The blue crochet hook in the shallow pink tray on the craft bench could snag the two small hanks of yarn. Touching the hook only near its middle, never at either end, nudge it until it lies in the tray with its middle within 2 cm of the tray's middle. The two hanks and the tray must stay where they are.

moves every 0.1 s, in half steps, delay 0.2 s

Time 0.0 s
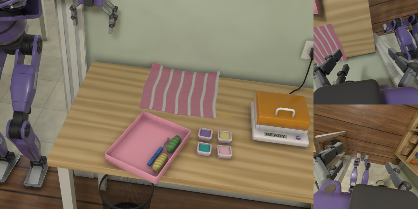C540 R317690486500600500401500514128e253641539 L449695595500600500401500514128e396631530

hold
L506502491
L517504479500502498500
L526508465499504496500
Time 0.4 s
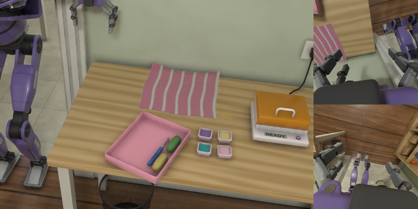C540 R317690486500600500401500514128e253641539 L450695594500600500401500514128e395631530

L534510454499504494500
L542512443500506492500
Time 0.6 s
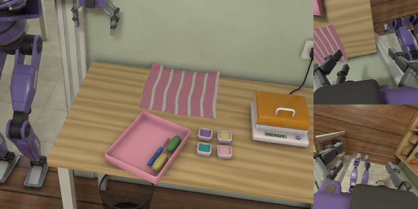C540 R317690486500600500401500514128e253641539 L453696591501600500401501515128e394632529

L548514435498506491500
L554518427496506489500
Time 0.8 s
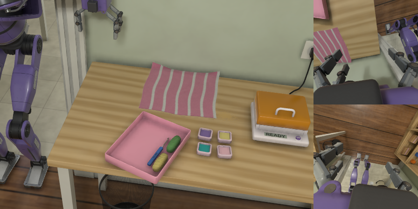C540 R317690486500600500401500514128e253641539 L457698584504600500402504517128e392634528

L561520423496508489500
L565522415497510487500
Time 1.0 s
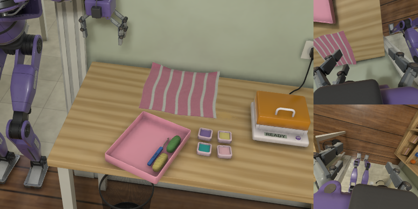C540 R317690486500600500401500514128e253641539 L463700576508600499402508519128e391636526

L568524408497510487500
L571526404497508487500
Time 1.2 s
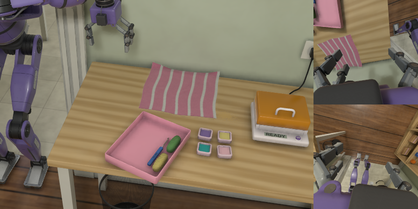C540 R317690486500600500401500514128e253641539 L470702567512599498403512523128e391639525

L573528403495508487500
L576530401495510485500
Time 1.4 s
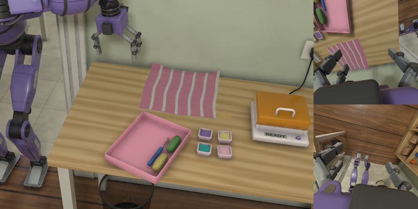C540 R317690486500600500401500514128e253641539 L478705556516599497405516526128e392642524

L576532399495510485500
L576534399493510486500
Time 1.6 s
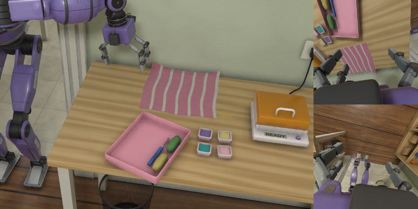C540 R317690486500600500401500514128e253641539 L486708545520598495407521529128e394646523

L576536401493510486500
L573538405493510484500e535536501
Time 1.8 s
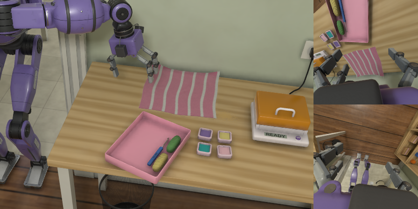C540 R317690486500600500401500514128e253641539 L494712534524597492409525532128e397650523

L570540408493510484500e538536504
L567540414493510486500e540540506
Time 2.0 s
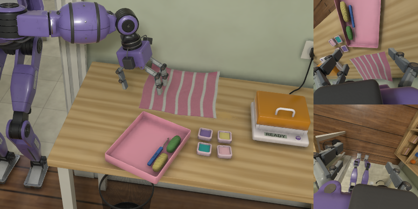C540 R317690486500600500401500514128e253641539 L502717523528595489411530535128e401655523

L564540419495508487500e542540507
L558540426495508487500
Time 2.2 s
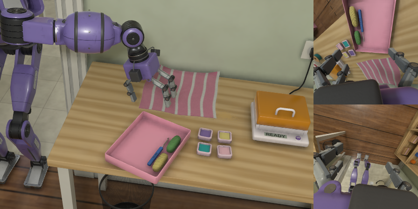C540 R317690486500600500401500514128e253641539 L509721513532594486414534538128e406659524

L553540433494508489500
L547538440494506491500
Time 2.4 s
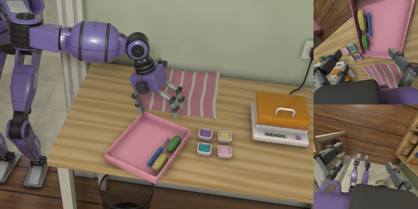C540 R317690486500600500401500514128e253641539 L516726505535592484417538540128e411664525

L541536449494506491500
L533530460495506493500
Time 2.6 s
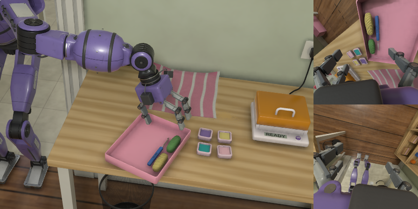C540 R317690486500600500401500514128e253641539 L521730498537591482419541541128e415669527

L525524470495504493500
L518514483
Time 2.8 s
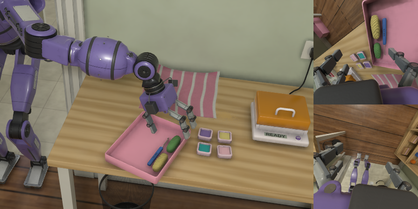C540 R317690486500600500401500514128e253641539 L524734493539590480420544542128e419673529

L508506493
hold
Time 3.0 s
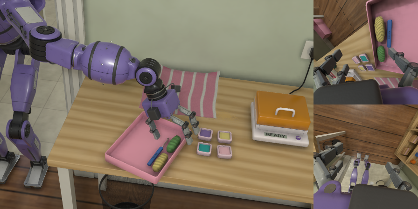C540 R317690486500600500401500514128e253641539 L526736491540589479422546542128e421675530

hold
L509512498500502500500
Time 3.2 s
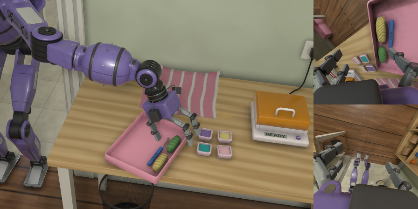C540 R317690486500600500401500514128e253641539 L526736491541589479422546542128e421676530

L515528495
L519538496
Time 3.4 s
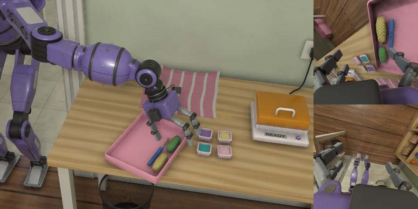C540 R317690486500600500401500514128e253641539 L527737491541589478422546542128e422676530

L517540495
L513538495
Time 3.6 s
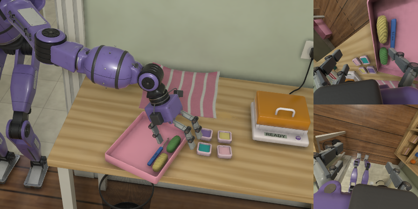C540 R317690486500600500401500514128e253641539 L529741490540589479422546543128e425680532

L511534496
L507526497
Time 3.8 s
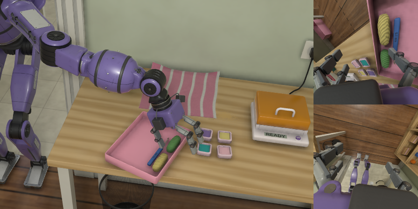C540 R317690486500600500401500514128e253641539 L531746490540589479422546543128e428683535

L503518496
L500508498e502498502
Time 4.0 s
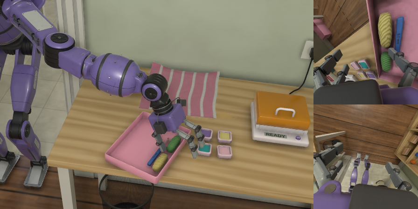C540 R317690486500600500401500514128e253641539 L532749489540589479422546543128e430685536

hold
hold
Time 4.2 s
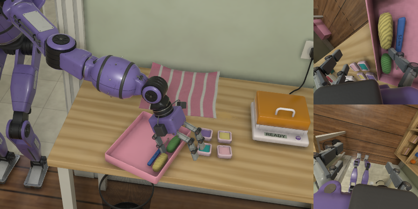C540 R317690486500600500401500514128e253641539 L532750489541589478422546543128e430685536

hold
L496500501
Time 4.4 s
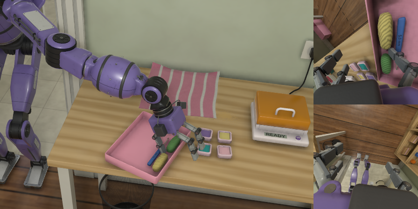C540 R317690486500600500401500514128e253641539 L532750489541589478422546542128e430685536

L491500504
L486500507
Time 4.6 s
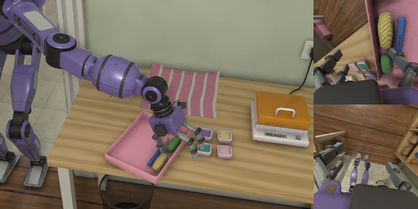C540 R317690486500600500401500514128e253641539 L531750489540589478422546543128e429685536

L483500511
L481500512
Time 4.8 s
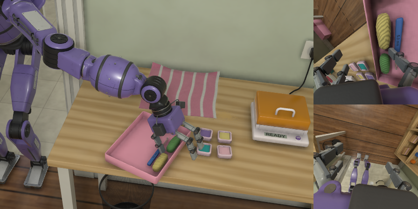C540 R317690486500600500401500514128e253641539 L530750490540589478422546542128e427684534

L479502514500500500500
L479500514
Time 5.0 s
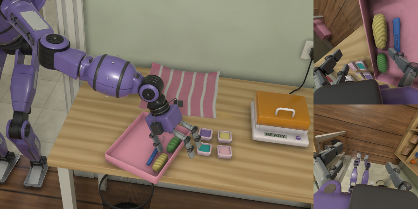C540 R317690486500600500401500514128e253641539 L528750491541589478422546543128e424683531

L481500512
L486500509
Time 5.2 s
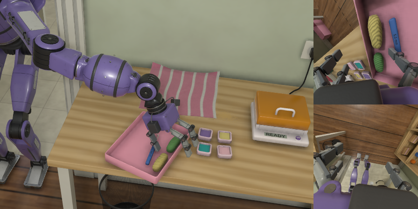C540 R317690486500600500401500514128e253641539 L525750493541589478422547542128e420682529

L489500506
hold
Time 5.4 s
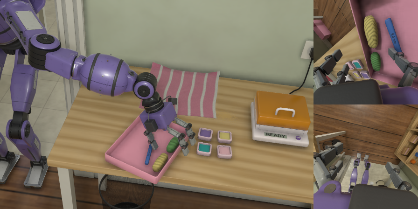C540 R317690486500600500401500514128e253641539 L524750494541589478422547542128e418681528

hold
hold
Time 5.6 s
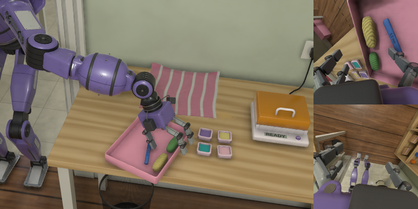C540 R317690486500600500401500514128e253641539 L523750495541589478422546542128e417681527

L504490499
L507474497e505480503
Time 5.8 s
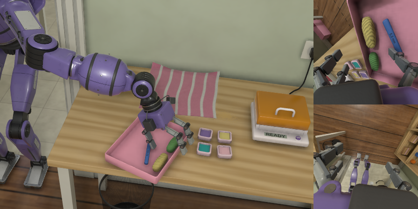C540 R317690486500600500401500514128e253641539 L523750494541589478422546542128e417681527

L502454498
L495438503
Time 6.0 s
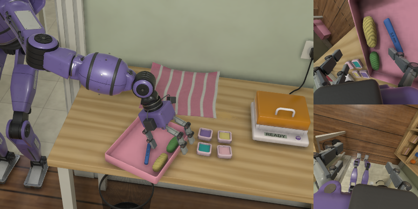C540 R317690486500600500401500514128e253641539 L524747494541589478422546543128e418679528

L486424509
L479416514e474440488
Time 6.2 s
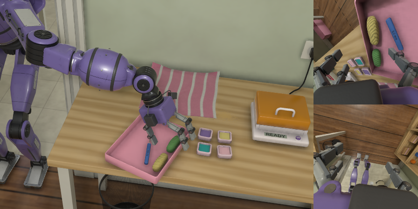C540 R317690486500600500401500514128e253641539 L523741495541589478422546542128e417675527

L474420519
L471432521
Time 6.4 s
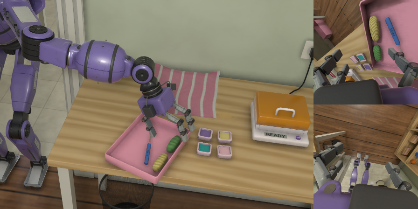C540 R317690486500600500401500514128e253641539 L521731496541589478422547542128e413669526

L476452517
L481470512
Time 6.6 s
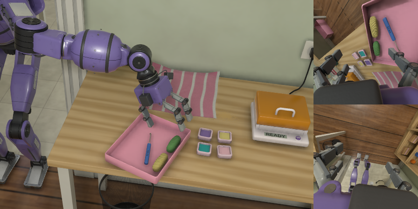C540 R317690486500600500401500514128e253641539 L518723499541588478422547542128e409663524

L491486506
hold
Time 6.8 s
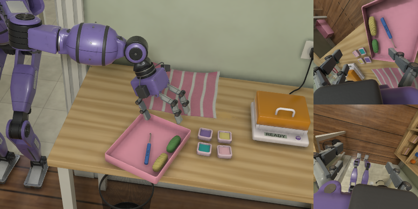C540 R317690486500600500401500514128e253641539 L516719500541588478422547542128e407661524

hold
hold
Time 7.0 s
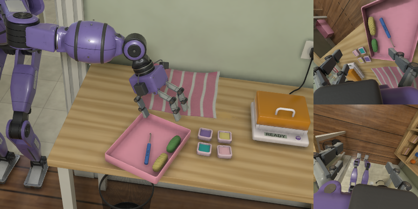C540 R317690486500600500401500514128e253641539 L515719500541589478422546542128e407661524

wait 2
L500500502
hold
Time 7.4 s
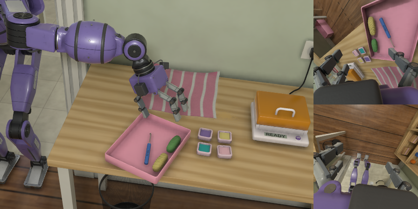C540 R317690486500600500401500514128e253641539 L515719500541589478422546543128e407661524

hold
hold
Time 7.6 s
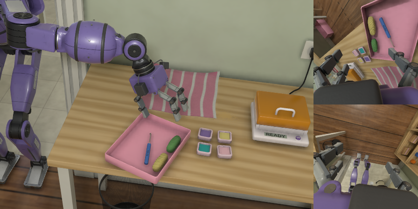C540 R317690486500600500401500514128e253641539 L515719500541589478422546542128e407661524

hold
hold
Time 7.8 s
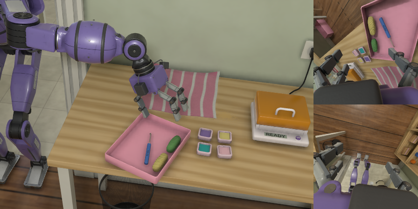C540 R317690486500600500401500514128e253641539 L515719500541589478422546542128e407661524

hold
hold
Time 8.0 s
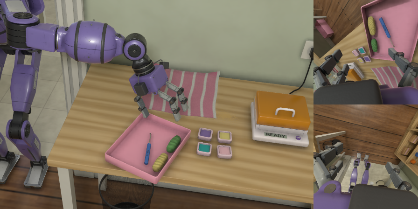C540 R317690486500600500401500514128e253641539 L515719500541589478422546542128e407661524

hold
hold
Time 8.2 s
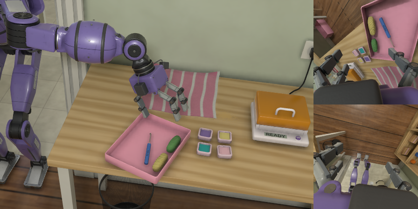C540 R317690486500600500401500514128e253641539 L515719500541589478422546542128e407661524

hold
hold
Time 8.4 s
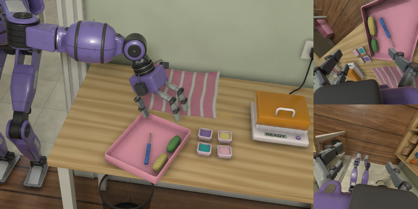C540 R317690486500600500401500514128e253641539 L515719500541589478422546542128e407661524

done
